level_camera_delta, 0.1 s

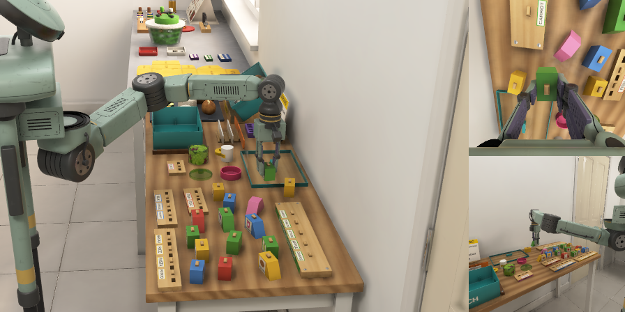R 121 815 1794, 0 100 0, -97 0 -23, 31. Base. Camera 926, 1 40 92, 100 -3 0

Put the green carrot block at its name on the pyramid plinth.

R510490484500502500470 B500500500
